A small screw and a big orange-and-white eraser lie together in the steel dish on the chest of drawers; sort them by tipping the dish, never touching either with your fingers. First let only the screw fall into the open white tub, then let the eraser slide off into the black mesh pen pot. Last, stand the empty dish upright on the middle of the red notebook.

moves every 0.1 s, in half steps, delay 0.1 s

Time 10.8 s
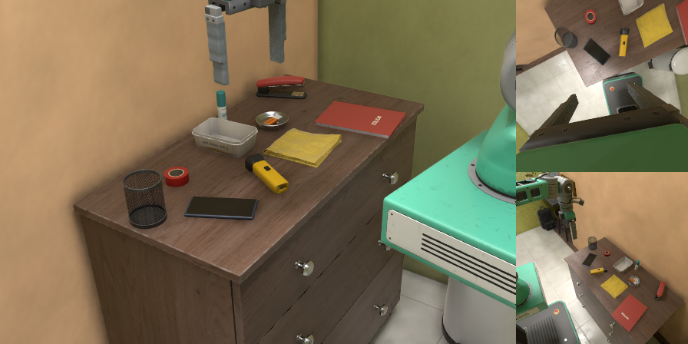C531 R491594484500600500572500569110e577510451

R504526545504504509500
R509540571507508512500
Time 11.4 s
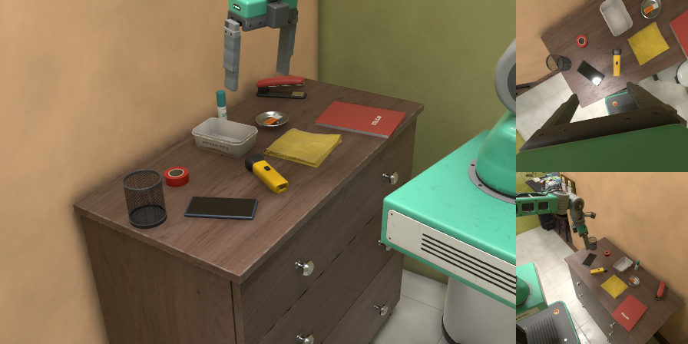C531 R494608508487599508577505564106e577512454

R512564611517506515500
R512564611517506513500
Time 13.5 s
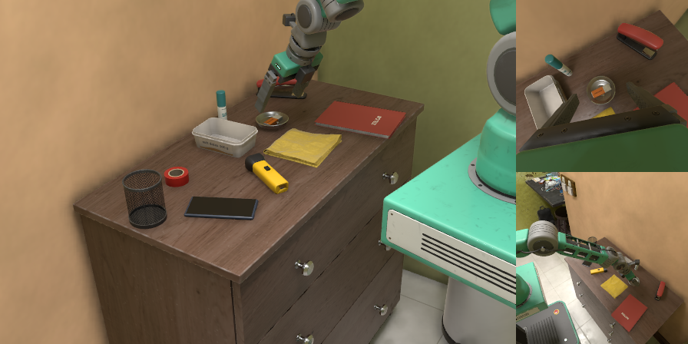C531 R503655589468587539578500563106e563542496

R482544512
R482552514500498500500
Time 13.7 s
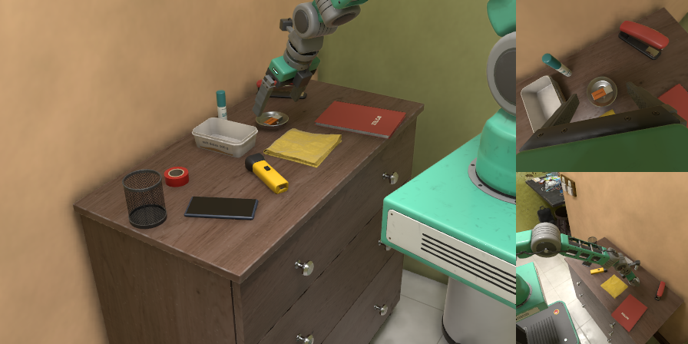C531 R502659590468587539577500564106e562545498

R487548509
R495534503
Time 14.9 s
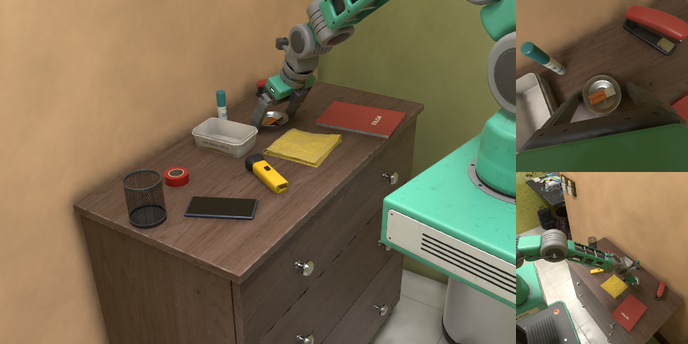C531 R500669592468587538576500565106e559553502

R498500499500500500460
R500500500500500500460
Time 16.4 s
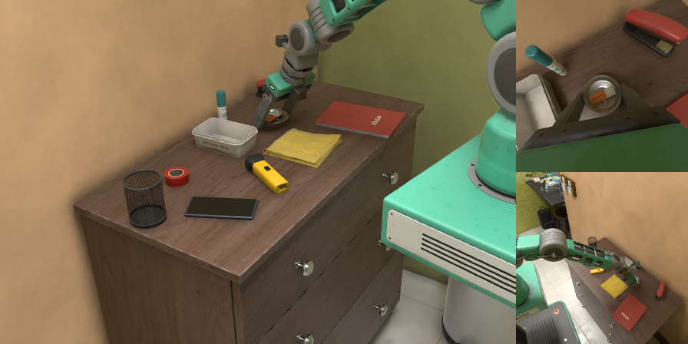C531 R500666591468587538576500565077e560552501

R479436479503498503500
R472448475505498504500
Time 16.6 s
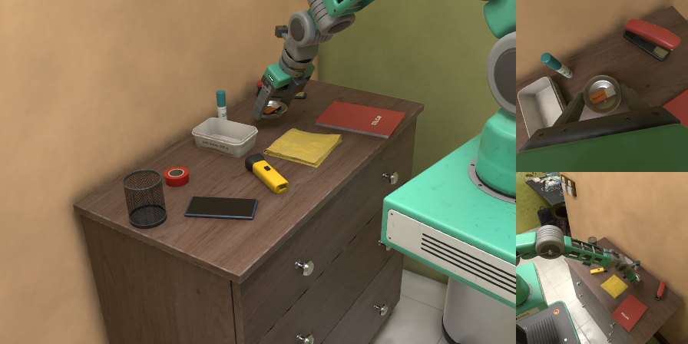C531 R498659590467586539576500565077e560547499

R475466478503498503500
R483480485
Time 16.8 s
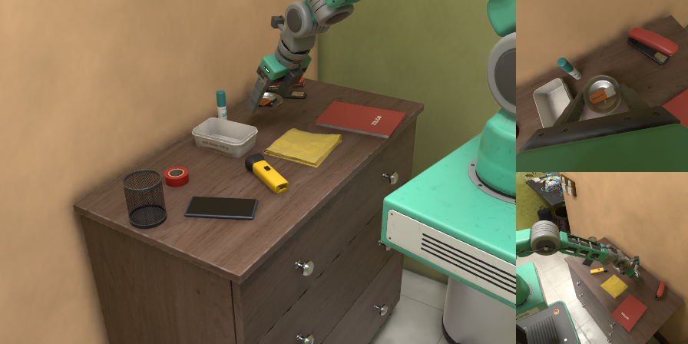C531 R495654587465585540576500565077e560543496

R493494494
hold
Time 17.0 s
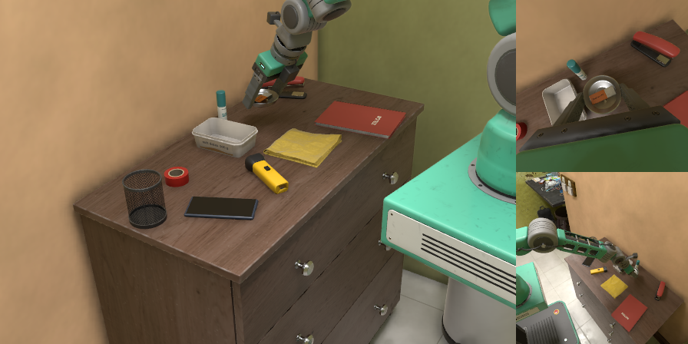C531 R494651586465584541575500566077e560541494

R500500500501500502500
hold
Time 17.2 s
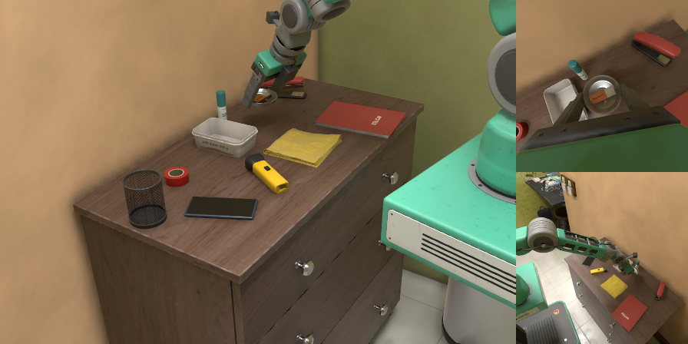C531 R493651586465584540575500566077e560541494

R500498500500500500500
hold
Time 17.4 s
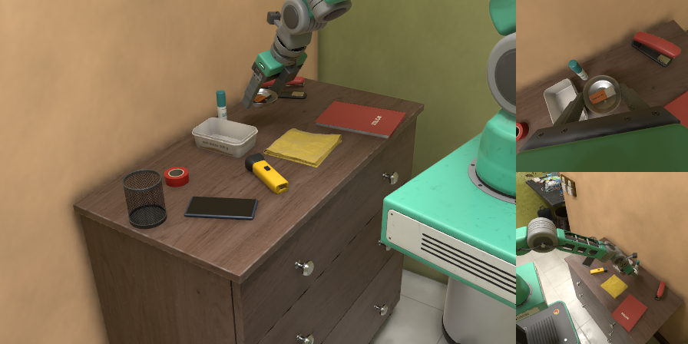C531 R493651586464584541575500566077e560541494

R500500500
R498500499502500501500
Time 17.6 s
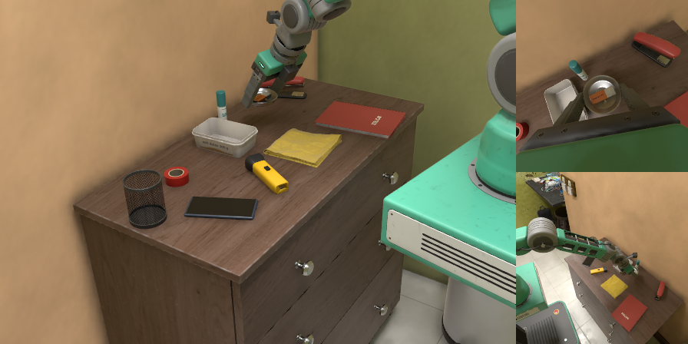C531 R493651586464584541575500566077e560541494

R488500497505498504500
R474498490510496509500
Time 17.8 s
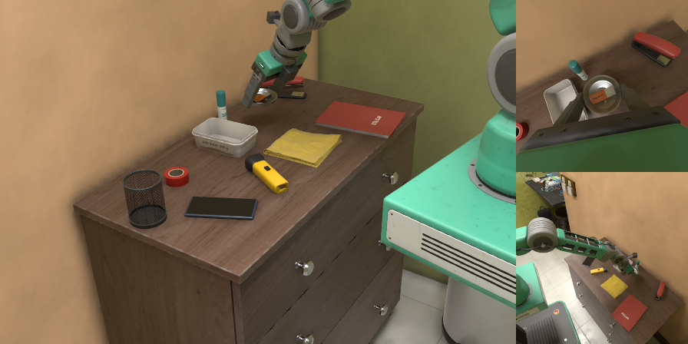C531 R493651586464584541575500566077e560541494

R452494480518492518500
R430490474528488527500
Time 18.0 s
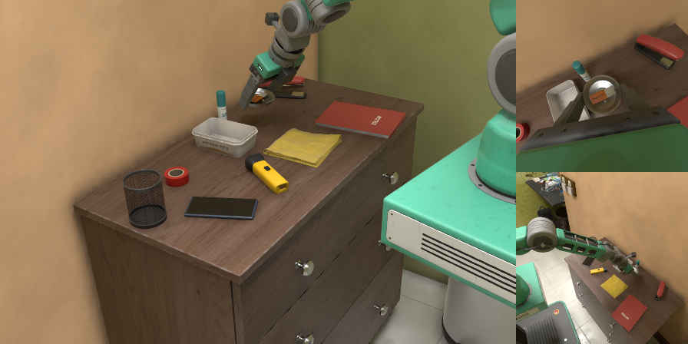C531 R490651585461581543574500567077e560541493

R417488470534486534500
R414488467535486537500
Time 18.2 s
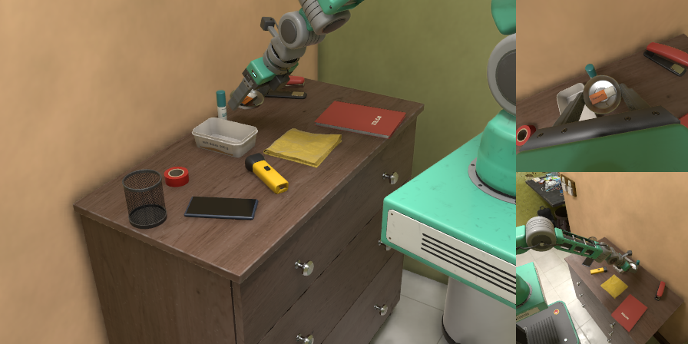C531 R485650583455575548572500569077e559541491

R427484471535488539500
R446482479534492541500
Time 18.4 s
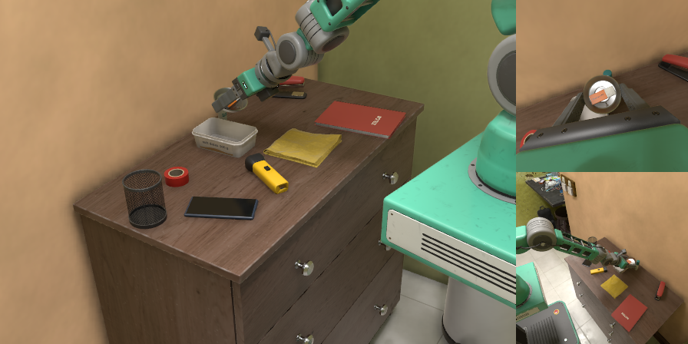C531 R473649579440558555568500574077e557544490

R470484489531496538500
R487484496528498533500
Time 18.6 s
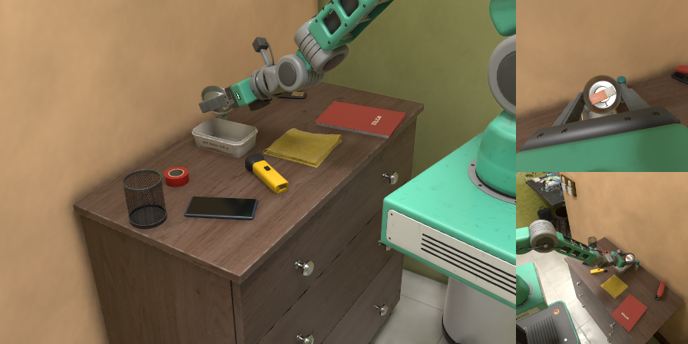C531 R467647576431542559565500576077e555549490

R498482501527498528500
R502484501525498524500
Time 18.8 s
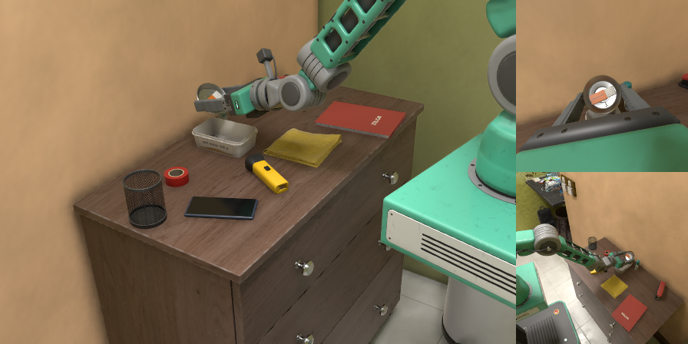C531 R465645576427526563565500576077e554554491

R504482499524498519500
R505478497524500517500
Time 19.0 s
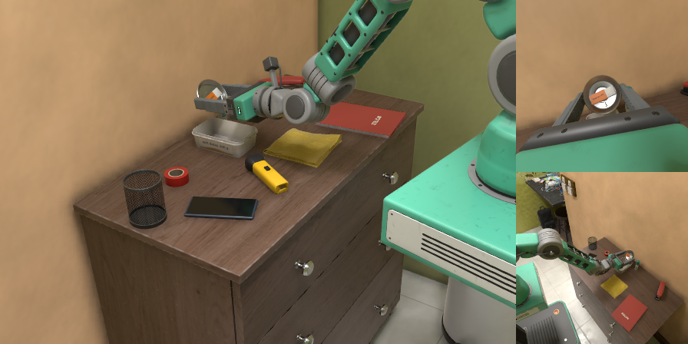C531 R465643576424514564564498577077e554559493

R507476498525500513500
R505478497527500508500
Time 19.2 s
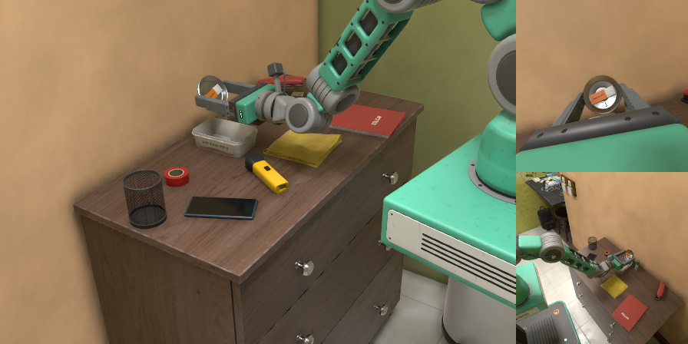C531 R466641575424504565565495576077e555563494

R504478499527502501500
R506482500525502499500
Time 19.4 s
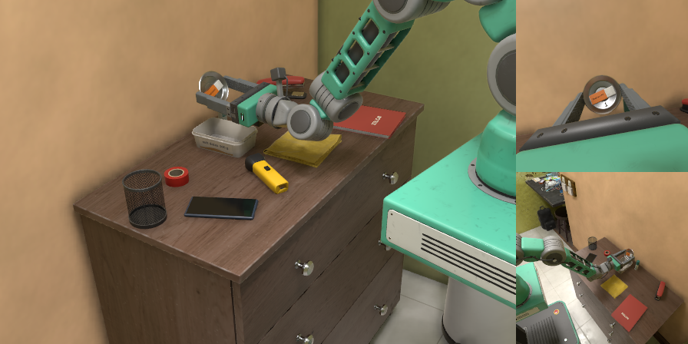C531 R466638575424495565565490575077e556567495

R504482499526502497500
R505486497524502494500
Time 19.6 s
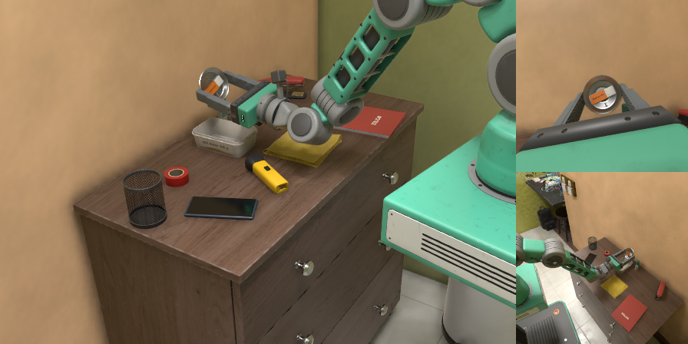C531 R467636575424491565565484574077e557570495

R503490497518502497500
R500494500509502498500
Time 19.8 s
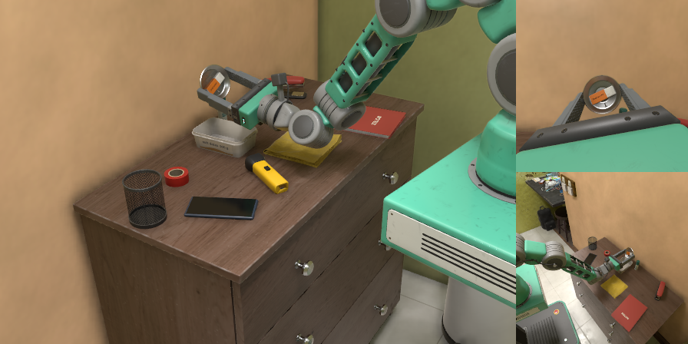C531 R467635575425486564566475571077e558572495

R499496502504500499500
hold
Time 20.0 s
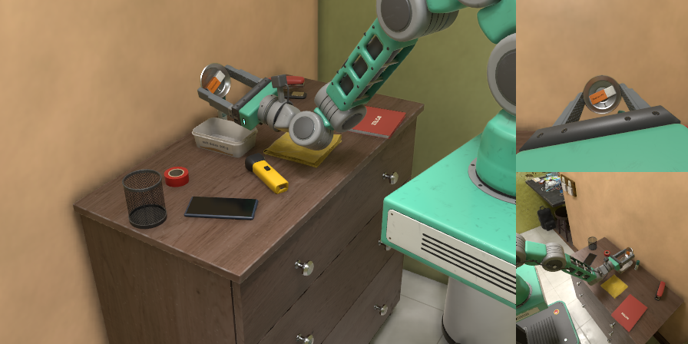C531 R468634575425483564566471569077e558573495

hold
hold
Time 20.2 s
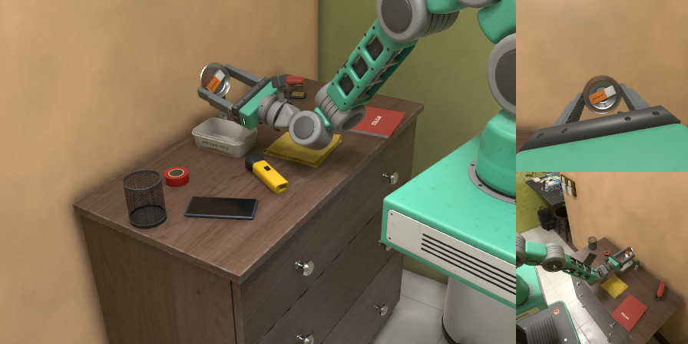C531 R468633575425482564566470569077e558574495

R501498498504502499500
R502496499509502498500
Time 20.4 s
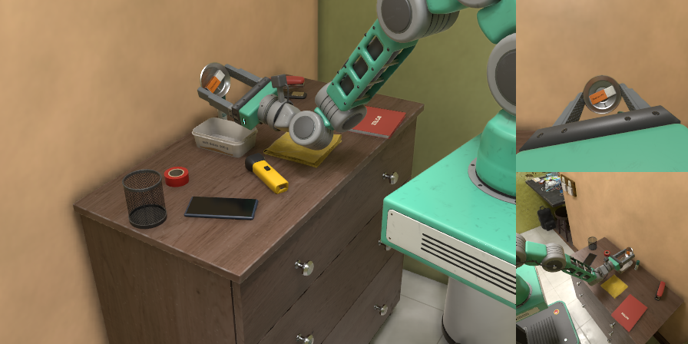C531 R468633575425483564566470569077e558574495

R503492497513502497500
R503488497519504497500
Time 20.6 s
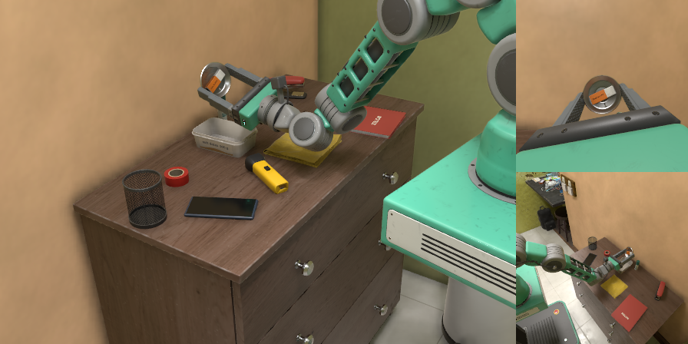C531 R468633574425481564566466567077e558575495

R503486497524504496500
R504488495526506497500
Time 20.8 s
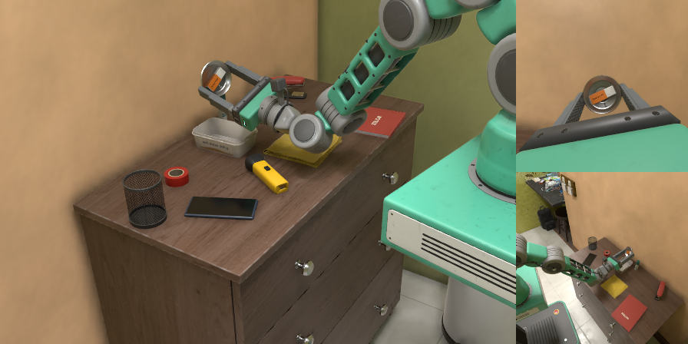C531 R468632574426477563567460563077e559577494

R505488495523506498500
R504488495521506498500
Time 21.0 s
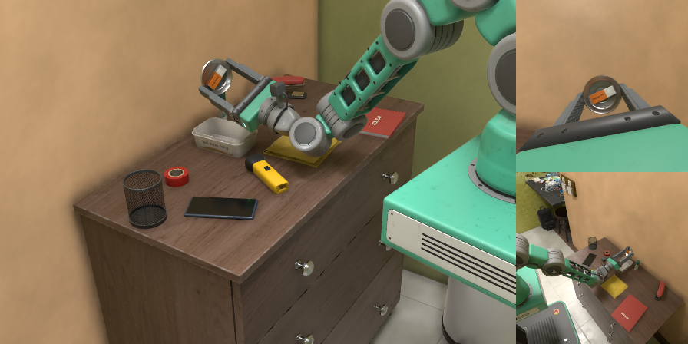C531 R469631574427473563567454558077e560581493

R503490497517504499500
R502494499511502499500
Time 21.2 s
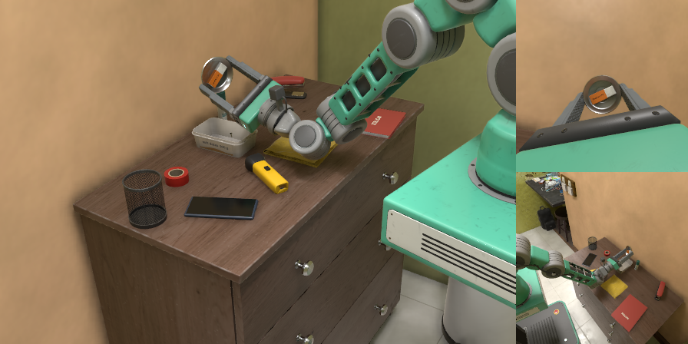C531 R469629573428468562568449553077e560584493

hold
hold
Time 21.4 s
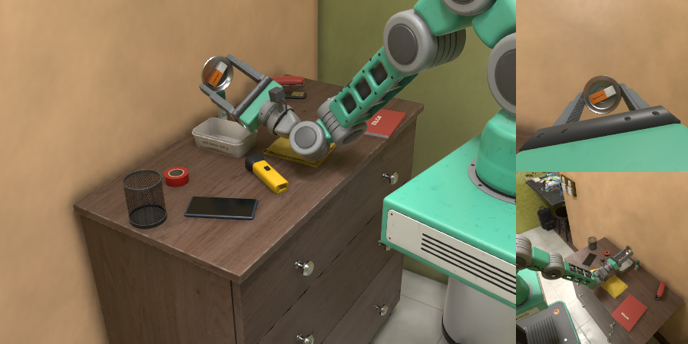C531 R470628573429466561568446550077e561586492

hold
hold
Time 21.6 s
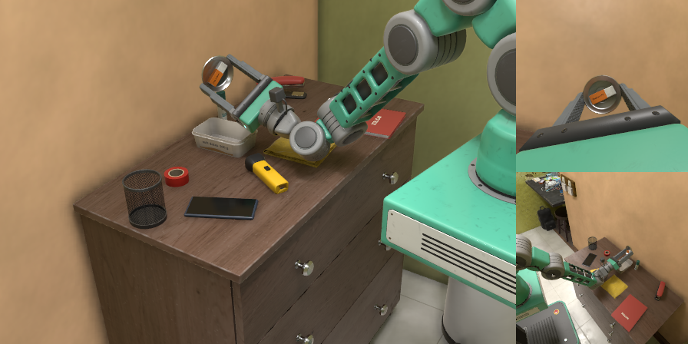C531 R470628573428466561568446550077e561586492

hold
hold
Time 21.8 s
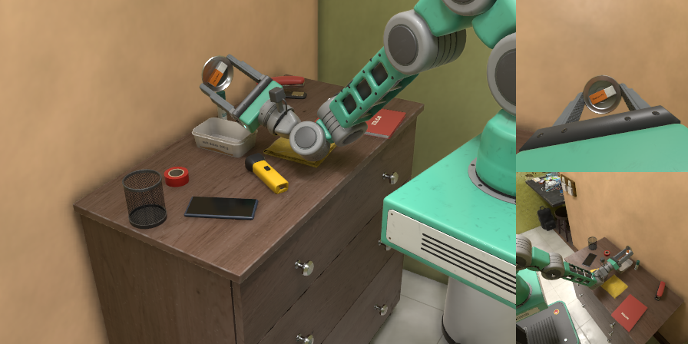C531 R470628573428466561568446550077e561586492

hold
hold
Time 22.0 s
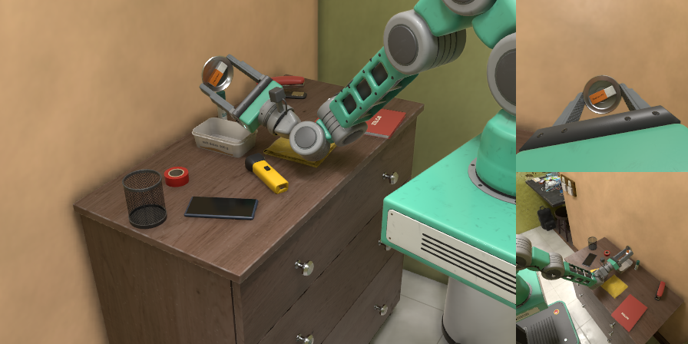C531 R470628573428466561568446550077e561586492

R499502489495498496500
R500504477486496492500
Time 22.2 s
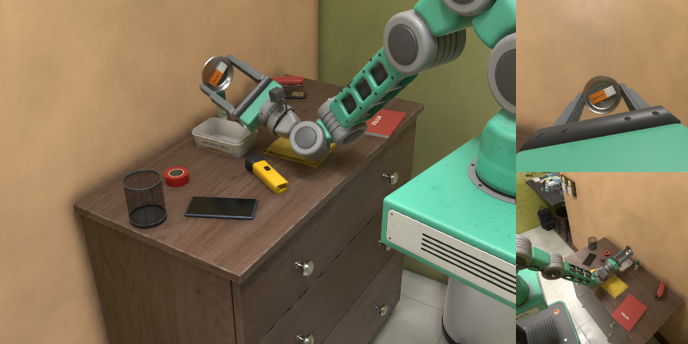C531 R469629573428467561568446550077e561586492

R501504459474494489500
R501506444465492484500
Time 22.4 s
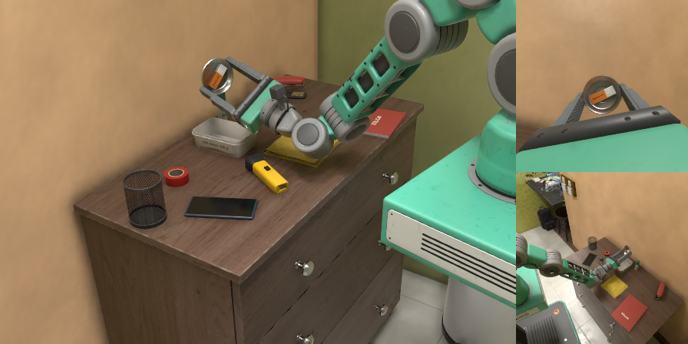C531 R470629570426474562565448555077e561581491

R503510430458492478500
R505512423453492474500
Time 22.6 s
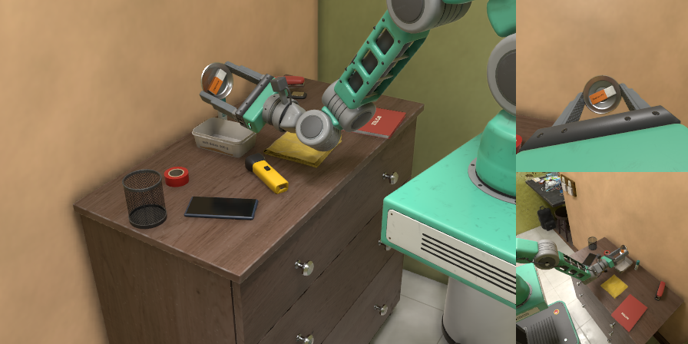C531 R470630565424483562561451562077e561568489

R506512412447492473500
R507516400444494470500e525382411
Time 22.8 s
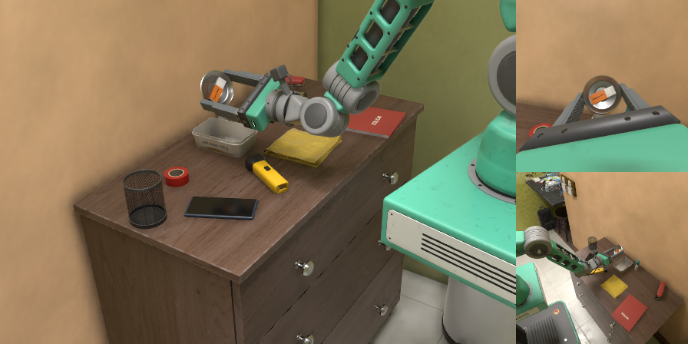C531 R470631556421501561555457572077e560552484

R511520389447496468500
R514522383451498468500
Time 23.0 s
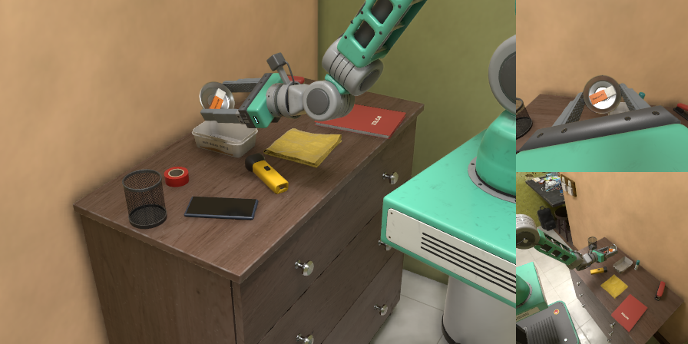C531 R471633542421527555547470583077e562539475

R513524381455496467500
R509524380463494469500
